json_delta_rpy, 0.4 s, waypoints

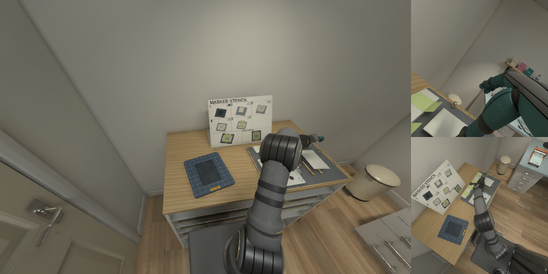R 437 -492 136, 22 -50 -84, -3 -86 51, 81, tips 13 -10 103, 18 89 104, 3 90 105. Base. Camera 22 144 659, 73 -13 -68, -17 -99 0

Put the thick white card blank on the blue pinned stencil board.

{"arm": {"position": {"x": -22.3, "y": -1.9, "z": -34.3}, "rotation": {"roll": -8.0, "pitch": 10.8, "yaw": -9.3}, "thumb": {"thumb_x": -0.1, "thumb_y": 0.2, "thumb_z": 0.1}, "index": {"index_x": 0.0, "index_y": -0.1, "index_z": 0.0}, "middle": {"middle_x": -0.1, "middle_y": -0.1, "middle_z": 0.0}}, "base": {"forward": 0.0, "left": 0.1, "turn_left": 0.0}}
